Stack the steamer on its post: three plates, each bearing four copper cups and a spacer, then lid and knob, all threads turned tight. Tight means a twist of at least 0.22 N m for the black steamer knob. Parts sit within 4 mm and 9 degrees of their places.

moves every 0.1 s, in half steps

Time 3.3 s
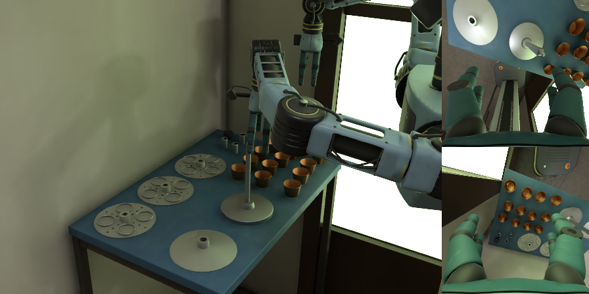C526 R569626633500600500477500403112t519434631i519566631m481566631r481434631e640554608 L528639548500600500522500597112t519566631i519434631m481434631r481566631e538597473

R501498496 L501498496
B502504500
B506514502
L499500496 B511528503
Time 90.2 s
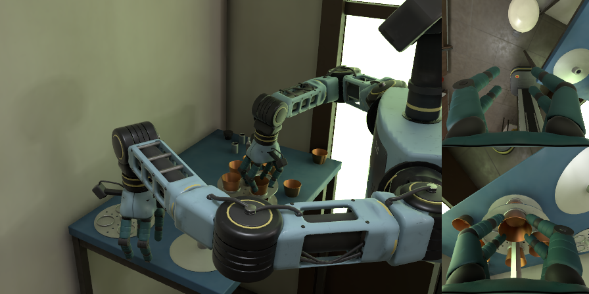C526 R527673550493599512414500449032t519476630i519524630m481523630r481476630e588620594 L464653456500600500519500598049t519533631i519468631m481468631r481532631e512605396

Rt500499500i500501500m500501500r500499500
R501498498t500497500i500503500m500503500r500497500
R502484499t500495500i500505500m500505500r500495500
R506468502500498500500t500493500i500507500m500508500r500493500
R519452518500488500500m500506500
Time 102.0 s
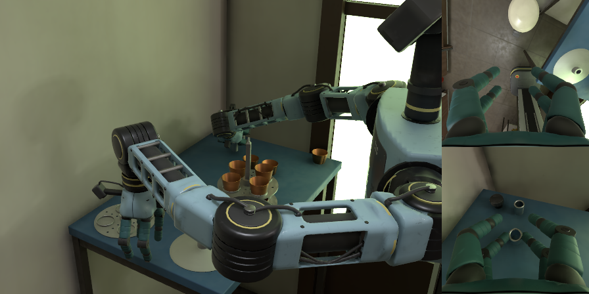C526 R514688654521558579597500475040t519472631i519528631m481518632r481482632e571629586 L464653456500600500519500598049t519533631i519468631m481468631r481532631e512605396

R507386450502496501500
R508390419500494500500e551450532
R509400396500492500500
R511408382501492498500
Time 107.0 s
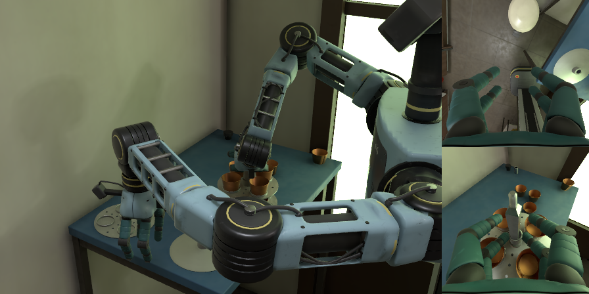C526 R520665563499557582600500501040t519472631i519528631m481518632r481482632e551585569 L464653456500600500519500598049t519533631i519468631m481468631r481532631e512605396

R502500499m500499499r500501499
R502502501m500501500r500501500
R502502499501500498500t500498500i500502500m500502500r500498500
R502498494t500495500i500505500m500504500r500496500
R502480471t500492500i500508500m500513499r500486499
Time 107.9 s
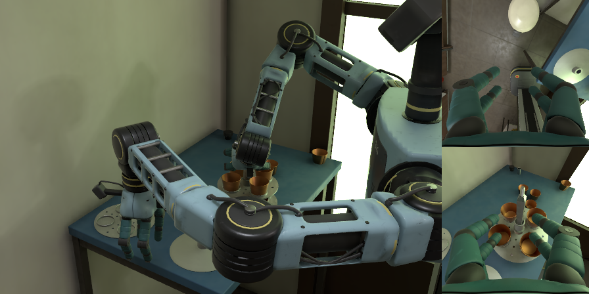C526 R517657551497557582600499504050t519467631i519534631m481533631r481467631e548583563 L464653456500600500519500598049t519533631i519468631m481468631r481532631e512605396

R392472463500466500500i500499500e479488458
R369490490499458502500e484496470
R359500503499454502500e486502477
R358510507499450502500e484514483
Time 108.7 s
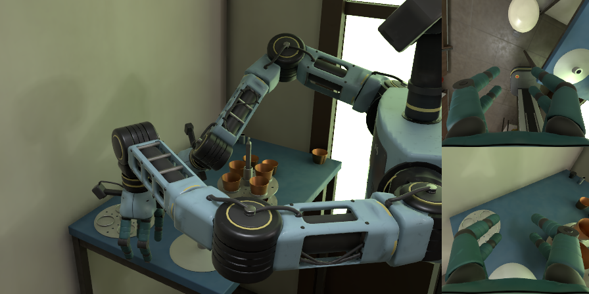C526 R474662548461558572588499548049t519468631i519533631m481533631r481467631e542589557 L464653456500600500519500598049t519533631i519468631m481468631r481532631e512605396

R374570510499450502500
R374572508499450504500
R374572508499450504500
R376574508499450504500
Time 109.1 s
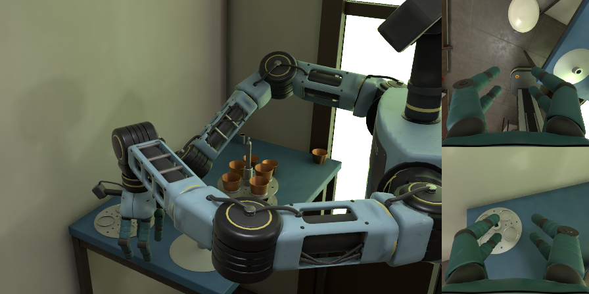C526 R454673549445558560573499568049t519468631i519533631m481533631r481467631e538599554 L464653456500600500519500598049t519533631i519468631m481468631r481532631e512605396

R378572509499450502500
R395562508501456502500
R416550508501462502500
R448530505
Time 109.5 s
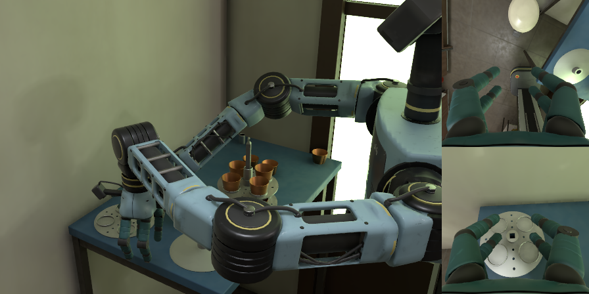C526 R437683549433558547557499582049t519468631i519533631m481533631r481467631e535611549 L464653456500600500519500598049t519533631i519468631m481468631r481532631e512605396

R474514503
R491504502
R499500502499496502500
hold
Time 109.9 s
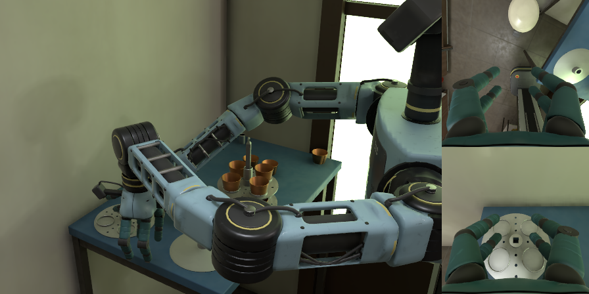C526 R434684549431557544553500585049t519468631i519533631m481533631r481467631e535613548 L464653456500600500519500598049t519533631i519468631m481468631r481532631e512605395

hold
R502520501t500503500i500496500m500496500r500504500
R502542501t500506499i500491499m500491499r500509499
R502558501t500503500i500497500m500497500r500503500
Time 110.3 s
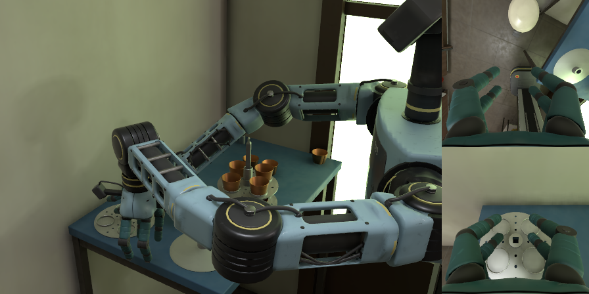C526 R434688549431557543553500585040t519472631i519528631m481528631r481472630e535615547 L464653456500600500519500598049t519533631i519468631m481468631r481532631e512605396

R502560501t500508498i500488498m500488498r500511498
R504542501t500499500i500502500m500501500r500498500
R504524499r500497501
Rt500496501
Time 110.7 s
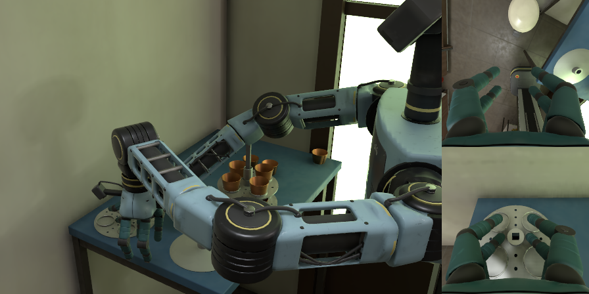C526 R434694549431557543553500585039t519472631i519528631m481527631r481473631e535622544 L464653456500600500519500598049t519533631i519468631m481468631r481532631e512605396

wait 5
R504496501
hold
hold
R504498501
hold
hold
R504498501m500491501r500510500
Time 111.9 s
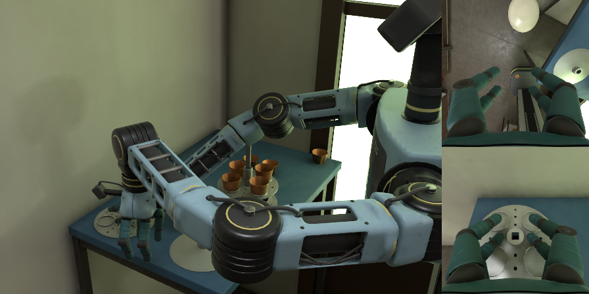C526 R434695550430557543553500585042t519471631i519529631m481528631r481471631e535622544 L464653456500600500519500598049t519533631i519468631m481468631r481532631e512605396

hold
Rm500492500
Rr500506500
Rm500494499r500508499
Rm500491498r500511497
Rm500488497r500513496
Rm500487496r500515495
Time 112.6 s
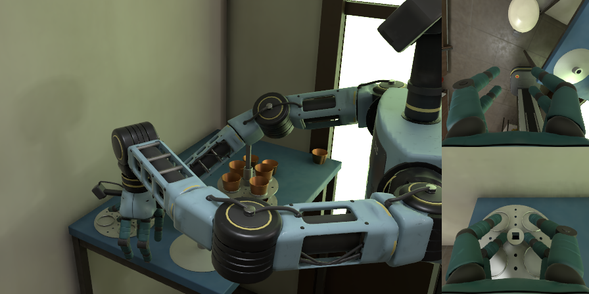C526 R434695550430557543553500585042t519471631i519529631m481521632r481480632e535622544 L464653456500600500519500598049t519533631i519468631m481468631r481532631e512605396

Rm500486496
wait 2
R504464499
R508428500500502500500e499444525
R524394503500510500500e503412539
R547378504500520500500
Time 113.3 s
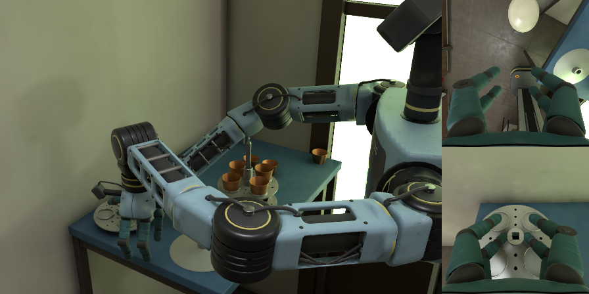C526 R435687550431557544554500584042t519471631i519529631m481521632r481480632e535615547 L464653456500600500519500598049t519533631i519468631m481468631r481532631e512605395

R575380508500532500500
R595386510500542500500
R607394514500548500500
R611396513500550500500
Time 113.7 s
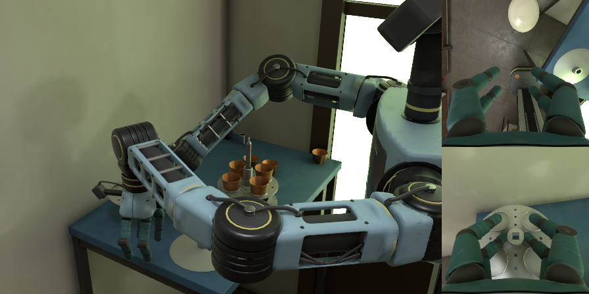C526 R448669552440557556568501573042t519471631i519529631m481521632r481480632e538600555 L464653456500600500519500598049t519533631i519468631m481468631r481532631e512605395

R615398514501552498500
R615398514501554498500e526436516
R615398514501554498500e526440512
R615400514501554498500e528444513
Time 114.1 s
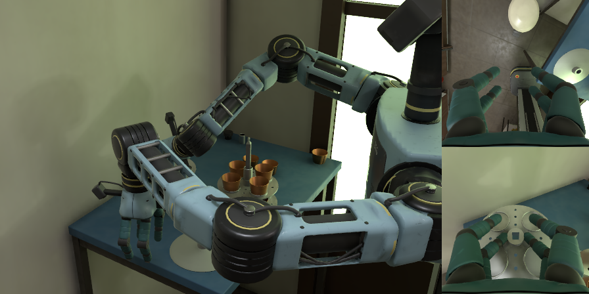C526 R465654554457557570585501552042t519471631i519529631m481521632r481480632e543589560 L464653456500600500519500598049t519533631i519468631m481468631r481532631e512605396

R615400514501554498500e529448513
R617402515501554498500
R620410518501554498500
R624420517501556498500
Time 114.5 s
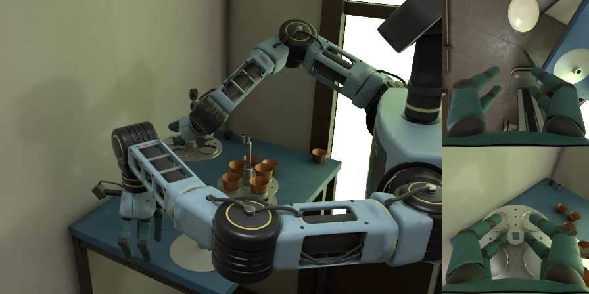C526 R483639557477558578596501527042t519471631i519529631m481521632r481480632e549581563 L464653456500600500519500598049t519533631i519468631m481468631r481532631e512605396

R632440519502556499500e537458515
R638460519502556499500e539452510
R642480520503554497500e542448506
R638494519501554496500e543452505
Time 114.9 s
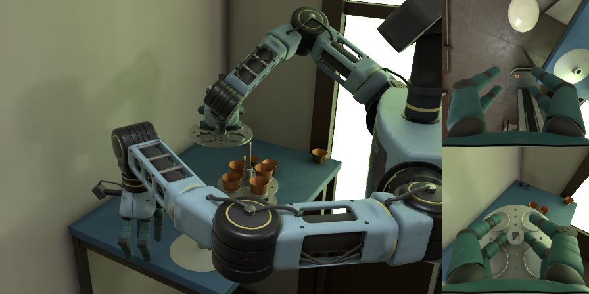C526 R504632561500558582600501499042t519471631i519529631m481521632r481480632e556574566 L464653456500600500519500598049t519533631i519468631m481468631r481532631e512605396

R617506515501548498500e530468503
R587516510501540498500e517486505
R553514506
hold
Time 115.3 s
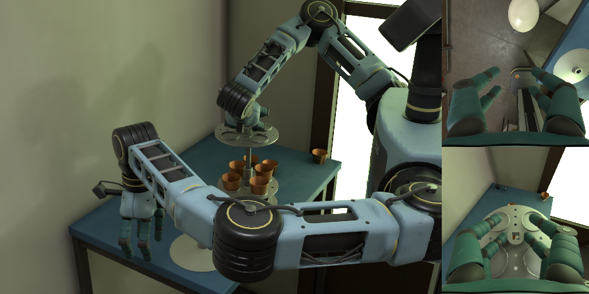C526 R520634563518557580598501478042t519471631i519529631m481521632r481480632e560570568 L464653456500600500519500598049t519533631i519468631m481468631r481532631e512605396

hold
R506500500500504500500
hold
hold
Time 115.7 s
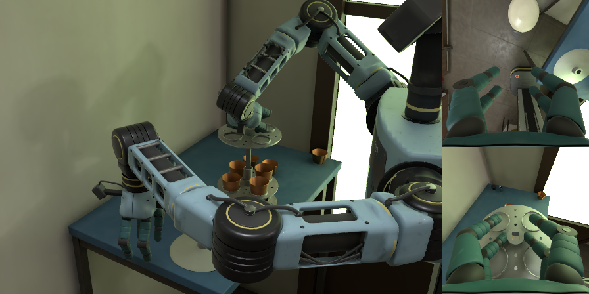C526 R521634563520557580597500475042t519471631i519529631m481521632r481480632e560571568 L464653456500600500519500598049t519533631i519468631m481468631r481532631e512605396

R501510496498502499500
R499522496
R499532496
R501538498
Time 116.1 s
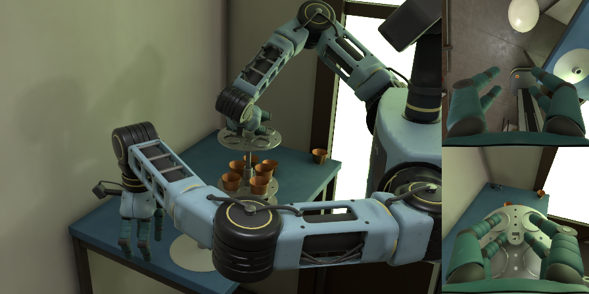C526 R521637563521557579597500474042t519471631i519529631m481521632r481480632e559572568 L464653456500600500519500598049t519533631i519468631m481468631r481532631e512605396

R502548499
R502560499
R502580499e466536490
R502594499e460542486
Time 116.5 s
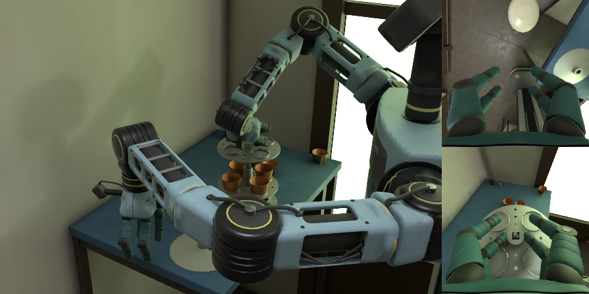C526 R521646563521557579597500474042t519471631i519529631m481521632r481480632e555576567 L464653456500600500519500598049t519533631i519468631m481468631r481532631e512605396

R503588497
R503568497
R503540497
R502518499
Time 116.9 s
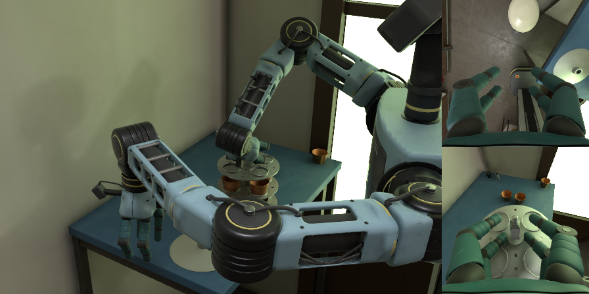C526 R521658563522557579597500474042t519471631i519529631m481521632r481480632e550581565 L464653456500600500519500598049t519533631i519468631m481468631r481532631e512605396

hold
hold
hold
R502500499m500498499r500502499
Rm500499500r500501500
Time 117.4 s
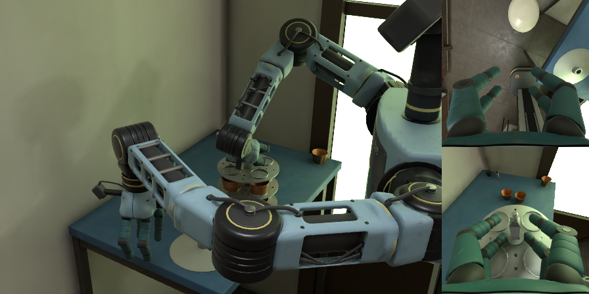C526 R521659563521558579597500474042t519471631i519529631m481521632r481479632e550582565 L464653456500600500519500598049t519533631i519468631m481468631r481532631e512605396

Rt500499500i500501500m500501500r500499500
R501498496t500496500i500504500m500503500r500498500
R495482474t500494500i500506500m500505500r500496500
R488462450500502500500t500490500i500511500m500518499r500481499
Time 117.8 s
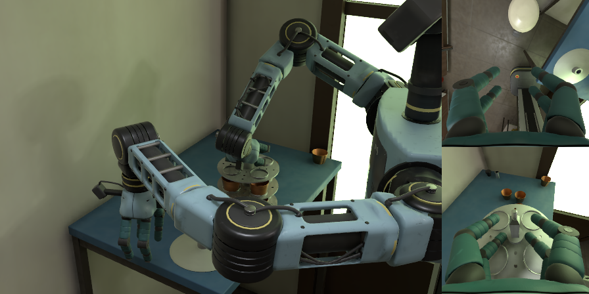C526 R520658561521558579597500474051t519466631i519533631m481526632r481475632e550582565 L464653456500600500519500598049t519533631i519468631m481468631r481532631e512605396

R485444439495508503500t500494500i500506500m500515499r500484499
R489438447491516503500
R503452489483526507500m500504499r500496499
R517470534476536509500e544490549
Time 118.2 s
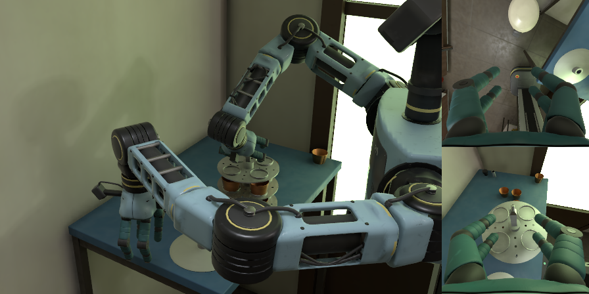C526 R519650554526562574594500466060t519462631i519538631m481539631r481461631e549579563 L464653455500600500519500598049t519533631i519468631m481468631r481532631e512605396

R528486571473542513500
R533494590471546514500
R536496595472546517500
R538498595473548519500
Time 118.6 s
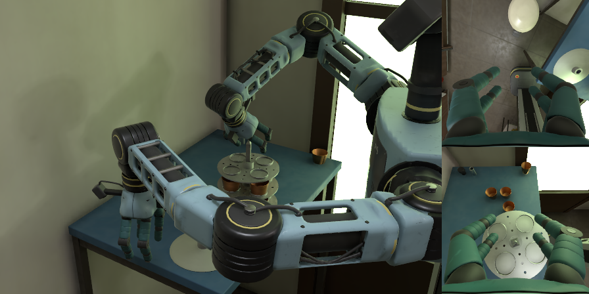C526 R524649567537575554583500444060t519462631i519538631m481539631r481461631e561579576 L464653456500600500519500598049t519533631i519468631m481468631r481532631e512605396

R539498598475548522500
R539498598477550522500
R539500600478550525500
R539504600479550527500e600568556
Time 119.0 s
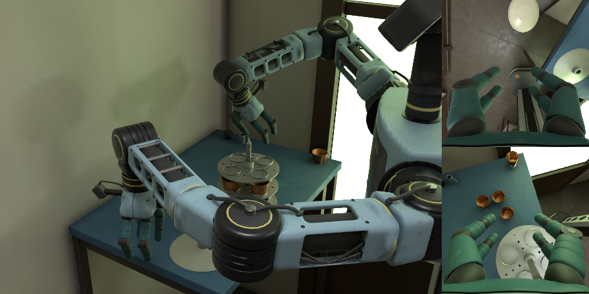C526 R529650583539586533565500424060t519462631i519538631m481539631r481461631e577585588 L464653456500600500519500598049t519533631i519468631m481468631r481532631e512605396

R538516595481552530500e599574547
R538530589482552530500e595580537
R536548580484554533500e588580527
R532562573486554533500e582578519
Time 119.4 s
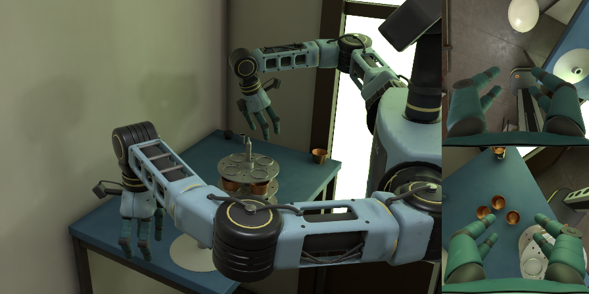C526 R534655596530595513541499409060t519462631i519538631m481539631r481461631e593597595 L464653456500600500519500598049t519533631i519468631m481468631r481532631e512605396

R530578566489556536500
R528590561493556538500
R527596556496558541500
R527600554498558541500
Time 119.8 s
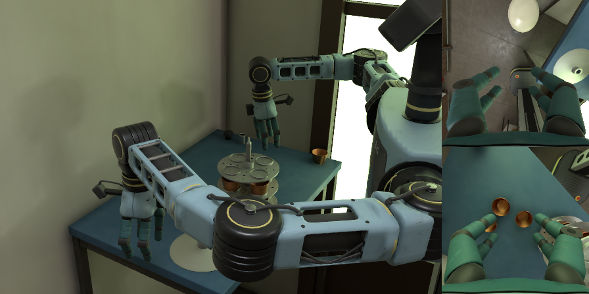C526 R537669606512599501511499401060t519462631i519538631m481539631r481461631e605608596 L464653456500600500519500598049t519533631i519468631m481468631r481532631e512605396

R528600552502556540500
R527598550502554540500
R523584542504548535500
R517568532506538529500e543512488
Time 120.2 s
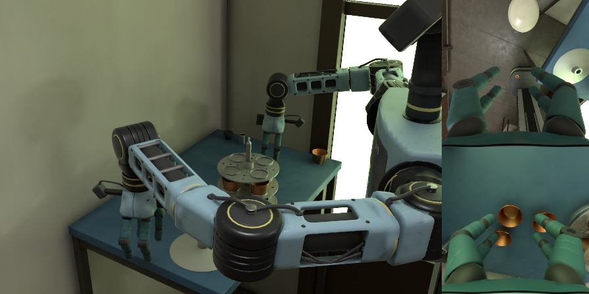C526 R541684614493600501482499402060t519462631i519538631m481539631r481461631e617615594 L464653456500600500519500598049t519533631i519468631m481468631r481532631e512605396

R511542520505524518500
hold
R502506501503506505500
hold
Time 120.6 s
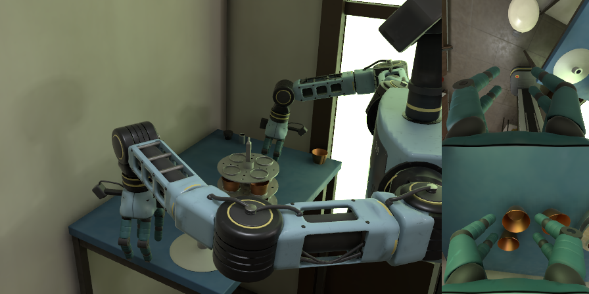C526 R542688616487599503474500403060t519462631i519538631m481539631r481461631e620615593 L464653456500600500519500598049t519533631i519468631m481468631r481532631e512605396

hold
hold
hold
R501498498e493488504
Re494478505
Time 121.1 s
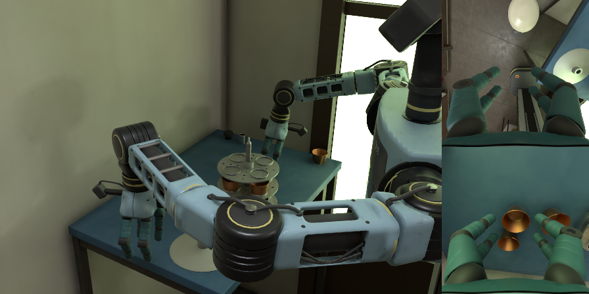C526 R541689616486599504474500403060t519462631i519538631m481539631r481461631e620615593 L464653456500600500519500598049t519533631i519468631m481468631r481532631e512605396

hold
Re490474505 Le501500502
Re488474505 Le501500502
Re488472505 Le501500502
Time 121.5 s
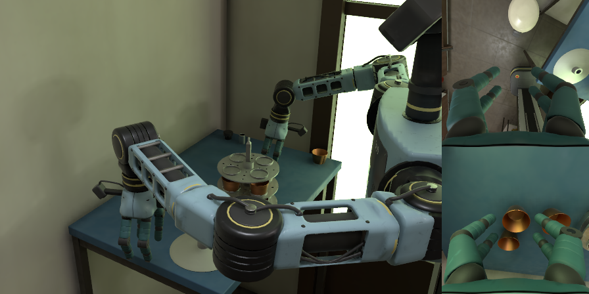C526 R541689616487599504474500403060t519462631i519538631m481539631r481461631e620611593 L464653456500600500519500598049t519533631i519468631m481468631r481532631e512605396

Re488474505 Le501500502
hold
hold
hold
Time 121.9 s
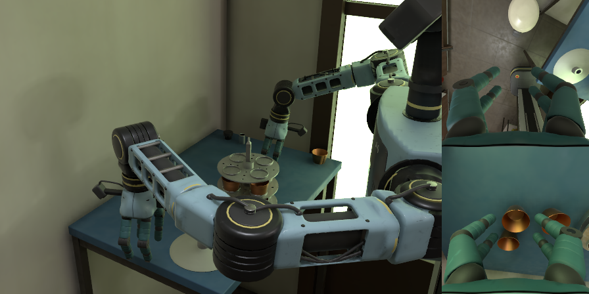C526 R541689616486599503474500403060t519462631i519538631m481539631r481461631e618608594 L464653456500600500519500598049t519533631i519468631m481468631r481532631e511605396

hold
hold
R501518498t500504500i500496500m500496500r500504500
R501536496500498500500t500512500i500488500m500488500r500512500
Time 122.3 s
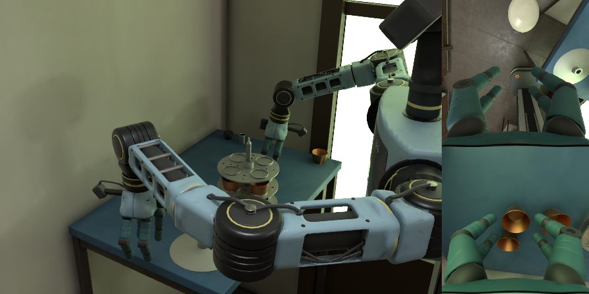C526 R541690616487599503474500403056t519464631i519536631m481537631r481463631e618608594 L464653456500600500519500598049t519533631i519468631m481468631r481532631e511605396

R501540496t500512500i500488500m500488500r500512500
R501532496t500512500i500488500m500488500r500512500
Rt500503500i500496500m500496500r500504500
Rt500504498i500493498m500492498r500508498
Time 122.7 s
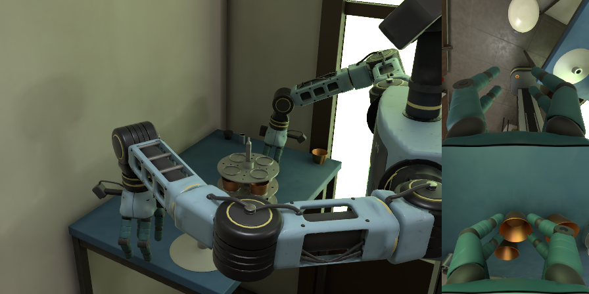C526 R541695616487599503475500403035t519475631i519526631m481528631r481472631e616608594 L464653456500600500519500598049t519533631i519468631m481468631r481532631e511605396

Rt500506498i500489497m500487497r500513497
R501494498t500507498
R501468498m500487497r500512497
R501434496500502500500t500502500i500496499m500492498r500508498
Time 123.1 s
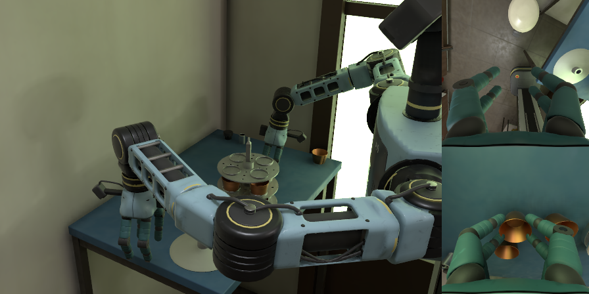C526 R541693616487599503475500403030t519477630i519523630m481527631r481473631e616608594 L464653456500600500519500598049t519533631i519468631m481468631r481532631e511605396

R494402486500510500500r500509498
R486386471500522500500m500491498
R473382452500538500500t500504499i500494499m500490497r500511497
R459386435500550500500i500493498m500488497r500512497
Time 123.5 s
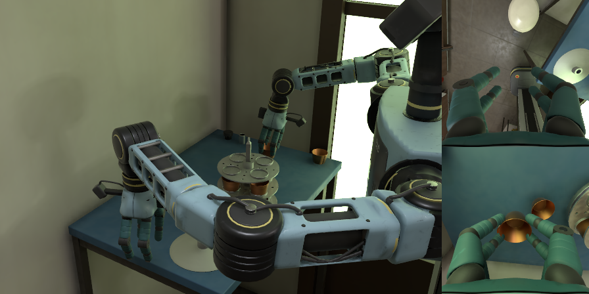C526 R539676611487599505463500407030t519477630i519523630m481527631r481473631e620607593 L464653456500600500519500598049t519533631i519468631m481468631r481532631e511605396

R452390425500560500500t500505499i500492498r500513497
R448394417500564500500
R445402412500568500500
R441412405500570500500t499504499m500488497
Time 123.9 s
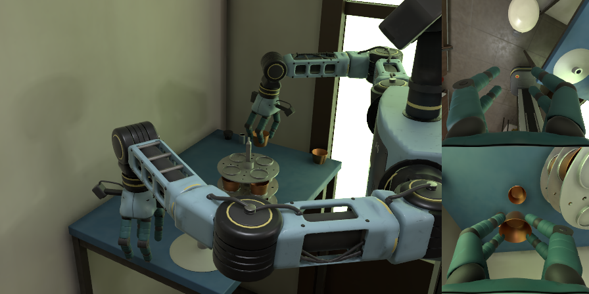C526 R531660599489599510434500425029t519477630i519523630m481526631r481473631e615607595 L464653456500600500519500598049t519533631i519468631m481468631r481532631e511605396

R436432395498570499500
R429452389498570499500r500513496
R426472386498568501500e380500501 Le501500502
R429488389499564502500e383500492
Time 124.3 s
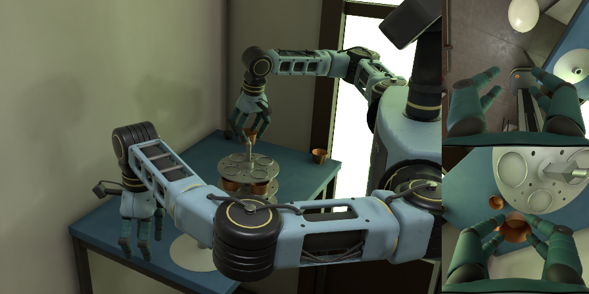C526 R520653582494599512411501455029t519477630i519523630m481526631r481474631e599607596 L464653456500600500519500598049t519533631i519468631m481468631r481532631e511605396

R445504412499550502500e407500490
R466520440500534500500e436504491
R483530468500520500500e466506494
R496536486
